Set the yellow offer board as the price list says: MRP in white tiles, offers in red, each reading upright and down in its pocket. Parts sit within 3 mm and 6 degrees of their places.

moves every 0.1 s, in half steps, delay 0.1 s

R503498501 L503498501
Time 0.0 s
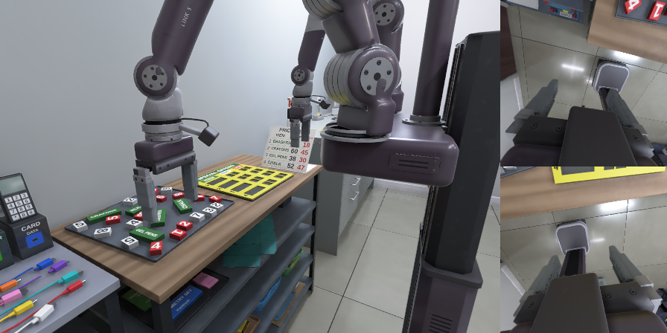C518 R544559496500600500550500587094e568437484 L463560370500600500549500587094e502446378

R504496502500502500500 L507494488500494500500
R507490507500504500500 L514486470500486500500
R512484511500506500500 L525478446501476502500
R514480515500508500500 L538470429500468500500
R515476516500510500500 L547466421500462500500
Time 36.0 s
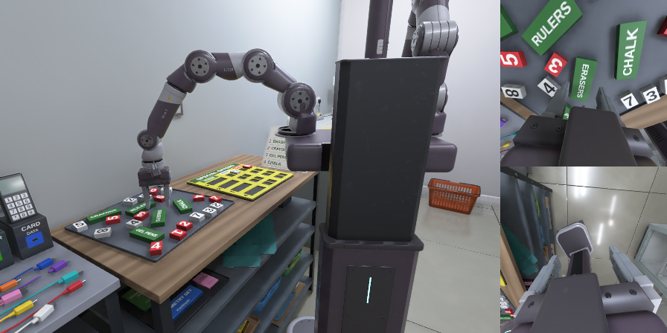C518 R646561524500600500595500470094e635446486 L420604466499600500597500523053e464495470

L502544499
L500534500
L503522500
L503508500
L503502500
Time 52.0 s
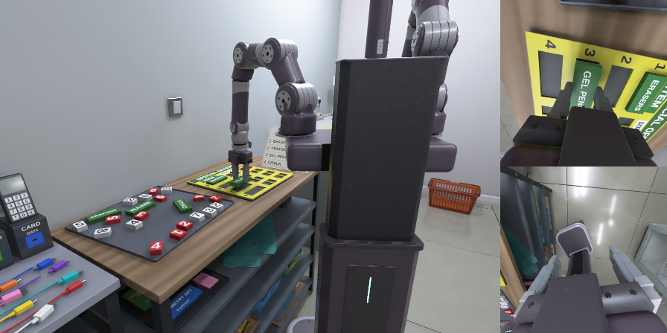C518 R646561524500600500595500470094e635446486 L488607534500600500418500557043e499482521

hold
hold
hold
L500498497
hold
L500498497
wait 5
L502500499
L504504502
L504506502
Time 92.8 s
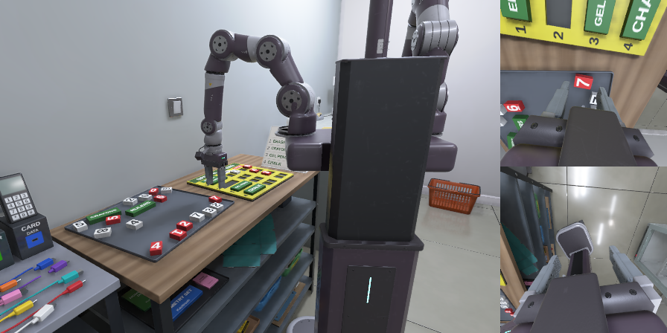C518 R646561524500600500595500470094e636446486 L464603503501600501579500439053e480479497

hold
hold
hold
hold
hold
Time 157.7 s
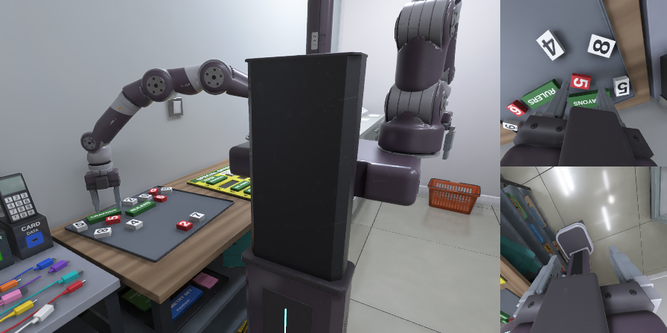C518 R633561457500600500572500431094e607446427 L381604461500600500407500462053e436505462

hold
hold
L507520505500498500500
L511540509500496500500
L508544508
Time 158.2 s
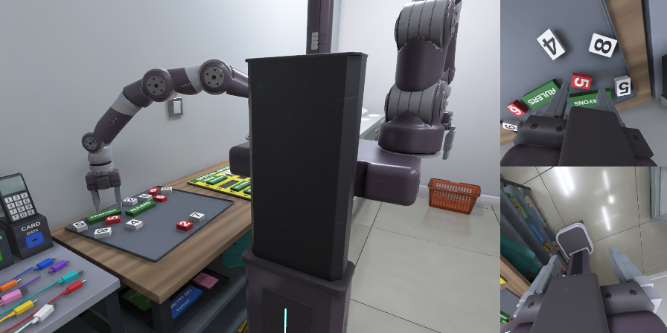C518 R633561457500600500572500431094e607446427 L382607462501600500408501461053e436508462

L503536503
L502522501
L502508501
hold
hold
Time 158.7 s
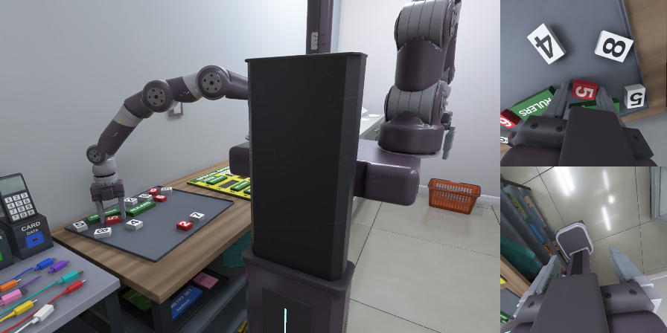C518 R633561457500600500572500431094e607446427 L382614463500600500408501461053e435513463

hold
L503498499500500500478
hold
hold
hold
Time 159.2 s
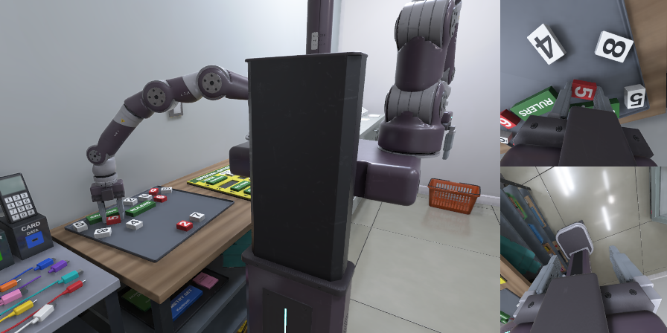C518 R633561457500600500572500431094e607446427 L382614463500600500408501461042e435513462

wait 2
L502472501499500502500
L507446505499502502500
L524428521500508500500
L542422540500514500500
L562434562500516500500
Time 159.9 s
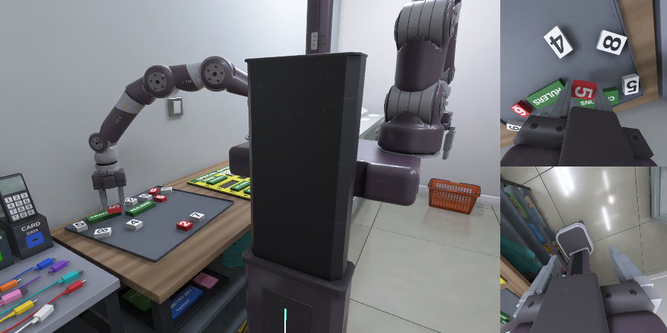C518 R633561457500600500572500431094e607446427 L386601467498600500406499466042e439498465

L578452577501518498500
L583468584501518498500
L586478588501518498500
L586484588499518497500
L587486586501518498500
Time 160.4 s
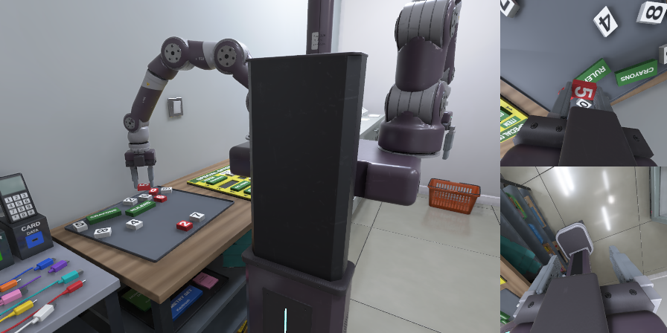C518 R633561457500600500572500431094e607446427 L407592490498600500402498482042e451481479

L589490587501518498500
L589494587502518496500
L588496588502520496500
L586496588501520498500
L587498586501518498500
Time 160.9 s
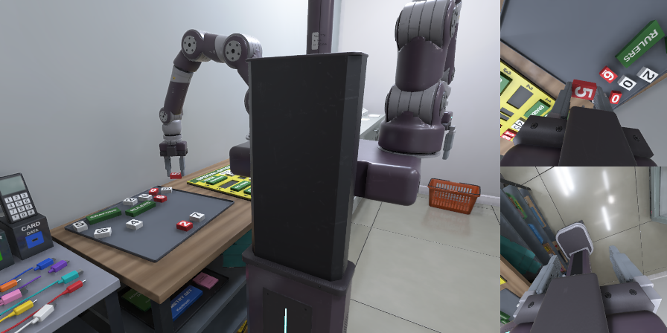C518 R633561457500600500572500431094e607446427 L430591514499600500400499500042e463476493

L589498587501518498500
L588500588503518499500
L586500588503518499500
L587500586501520498500
L587502586501520498500
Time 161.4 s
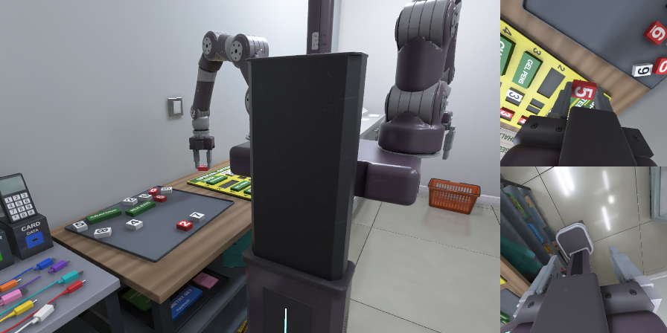C518 R633561457500600500572500431094e607446427 L453591538499600500401499517042e477476508

L587504586503518499500
L587504586503518499500
L586504588501518498500
L586506588501520498500
L587508586503520499500
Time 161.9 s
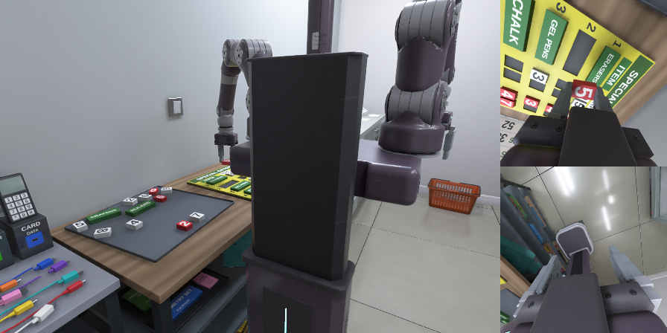C518 R633561457500600500572500431094e607446427 L476593562499600500406499534042e491481521

L587510586503518499500
L587514586503518499500
L585518585501518498500
L583524584501518498500
L579532578503518499500
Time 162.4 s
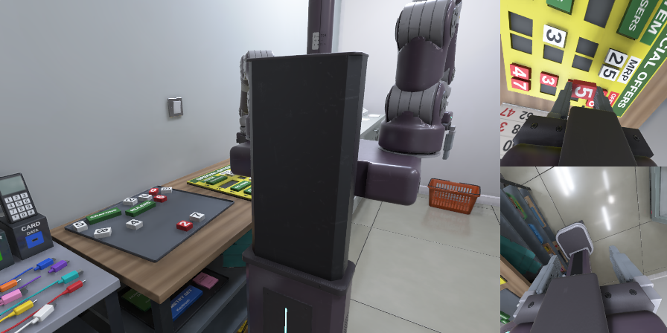C518 R633561457500600500572500431094e607446427 L498598585499600499413500549042e505495533

L561542559503514499500
L539546536503510499500
L519532517
L507514503503502499500
hold
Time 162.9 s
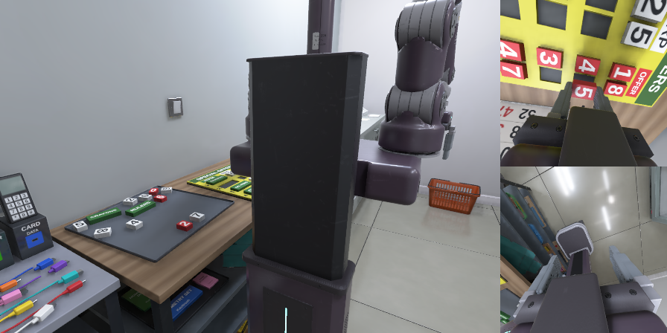C518 R633561457500600500572500431094e607446427 L508607595500600500417500556042e510510538

hold
L501498498
hold
hold
hold
L500498496
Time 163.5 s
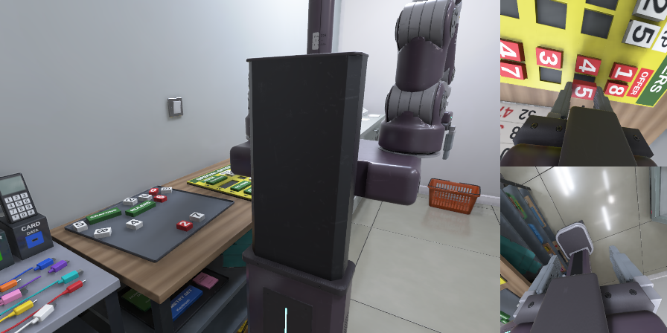C518 R633561457500600500572500431094e607446427 L508607595500600501417500556042e510510538

L498496495
L498496495
hold
hold
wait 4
L501500498
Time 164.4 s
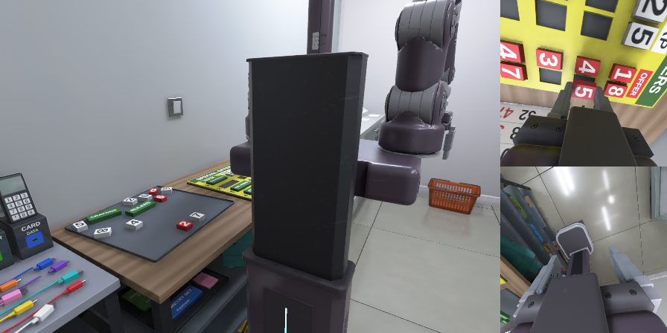C518 R633561457500600500572500431094e607446427 L507607594500600501417500556042e510509538

L501504498500502500500
L502506496
L502506496
L501508498
L501508498
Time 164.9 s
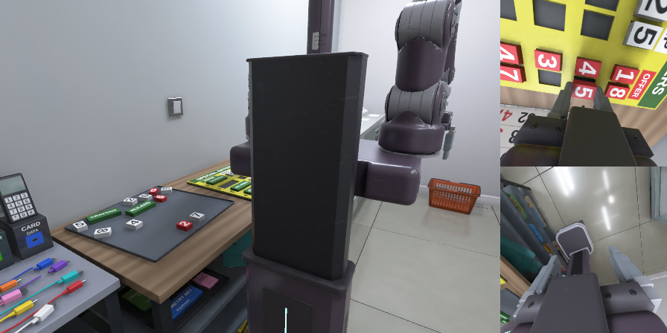C518 R633561457500600500572500431094e607446427 L508609594500600500418500557042e510511538

L499510497
L499508497
L501508498
L502508496
L502510496
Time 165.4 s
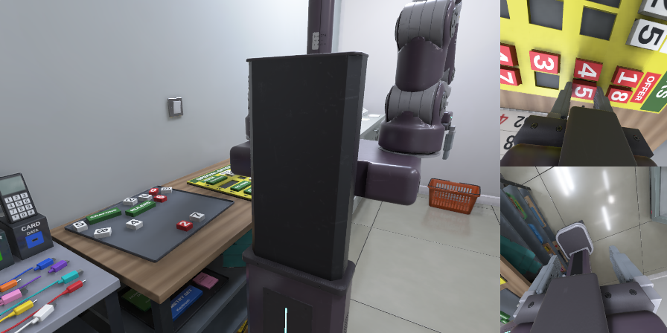C518 R633561457500600500572500431094e607446427 L507613594500600500418500557042e510514538

L499508497
L501508498
L501498498
hold
hold
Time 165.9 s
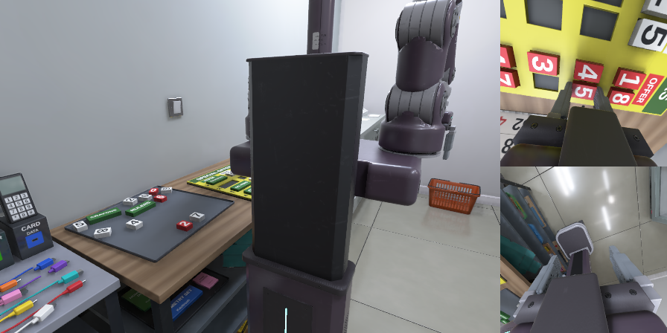C518 R633561457500600500572500431094e607446427 L507613594500600500418500557042e510515538

hold
hold
hold
L501498498500500500511
hold
hold
